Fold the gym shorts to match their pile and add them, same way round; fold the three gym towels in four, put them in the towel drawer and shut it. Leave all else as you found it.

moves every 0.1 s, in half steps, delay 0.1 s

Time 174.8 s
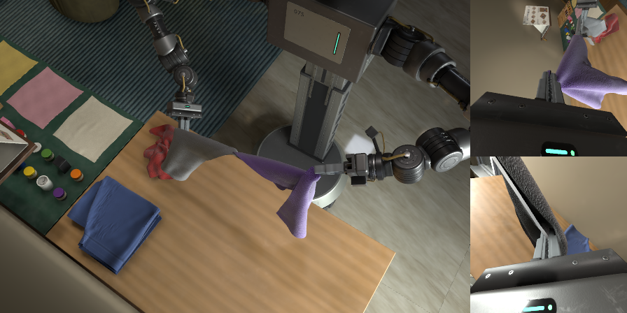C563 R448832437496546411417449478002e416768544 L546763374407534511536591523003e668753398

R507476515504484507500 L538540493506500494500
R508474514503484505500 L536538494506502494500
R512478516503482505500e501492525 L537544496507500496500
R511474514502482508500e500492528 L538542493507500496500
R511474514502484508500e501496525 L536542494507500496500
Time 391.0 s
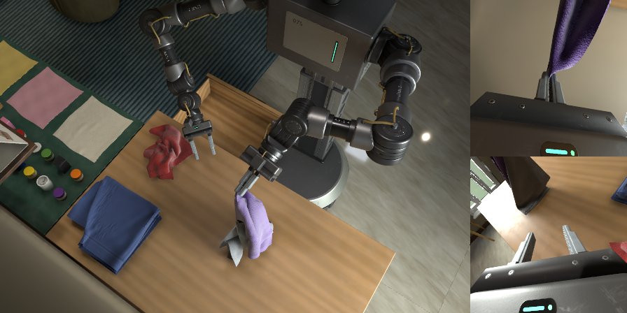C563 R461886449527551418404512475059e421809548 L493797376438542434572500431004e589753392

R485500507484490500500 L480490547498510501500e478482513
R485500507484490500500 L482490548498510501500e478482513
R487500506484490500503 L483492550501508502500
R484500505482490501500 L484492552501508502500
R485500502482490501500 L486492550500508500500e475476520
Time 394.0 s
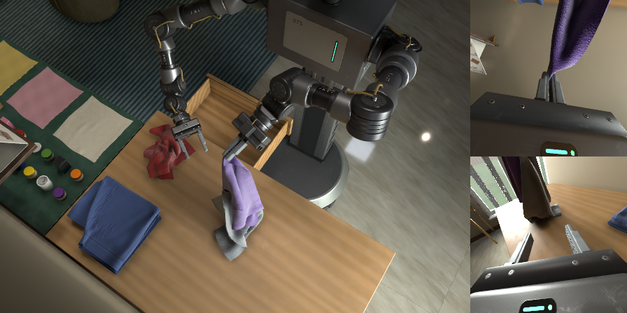C563 R454886451540527413409500458065e424815551 L485794400429541443562500422004e577741401

hold
hold
hold
hold
hold
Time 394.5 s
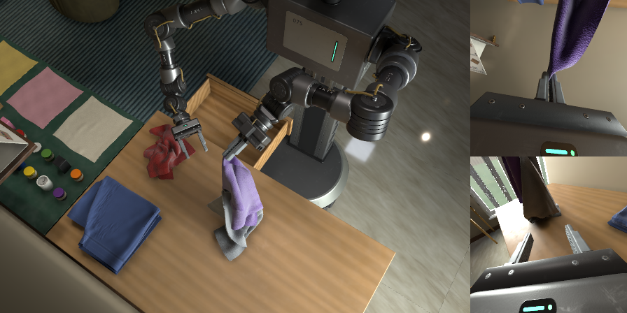C563 R454886451540527413409500458065e424815551 L485794400429541443562500422004e577741401

hold
hold
hold
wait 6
R499500491501498502500
R499502479503496501497
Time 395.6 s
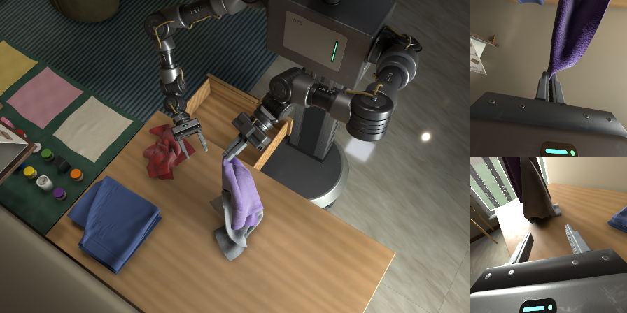C563 R454886450540528413409500458065e424815550 L485793400429541443562500422004e577741401

R501502467504494502500
R504506456504492502500
R504506449505492504500
R506508445507490503500
R507510446507490503500 L500498500498502501500
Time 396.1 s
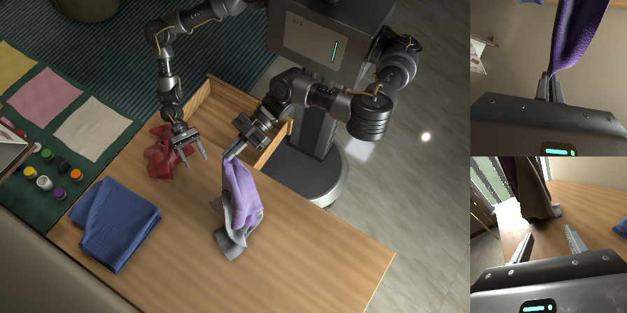C563 R454887439546532417413500452062e425816539 L485794400429541443562500422004e577741401

R510512447507490503497
R511514449506490506500
R512512451506490506496 L501500502
R516516453505490504500
R519516454507490503500
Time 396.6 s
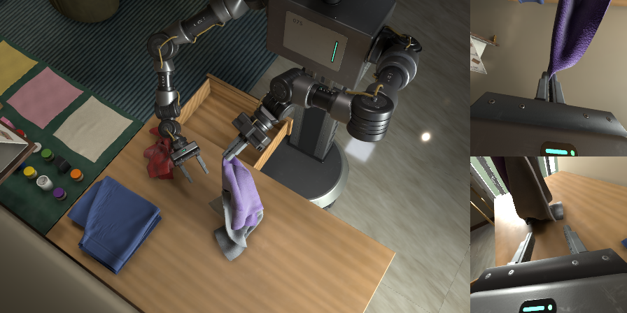C563 R458891424553538424418500443058e429818524 L485794400428541443562499422004e577742401

R520516455507490503500
R521516457506490506497
R524518459505492504500
R526518461505492504500
R528520462504494502500
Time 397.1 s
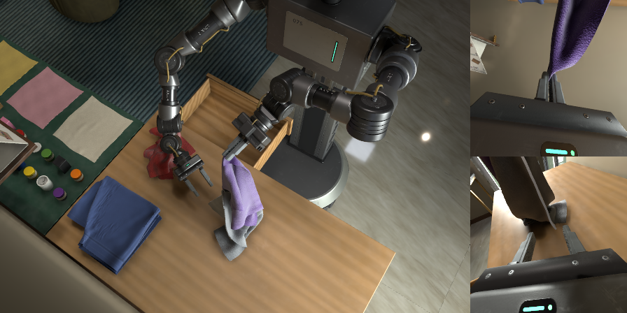C563 R463895414558543430423500436055e436820510 L485794400428541443562500422004e577742401

R528522462502494503496
R529524466502494503500
R526522470502494503500
R523518477
R517512485501498502500
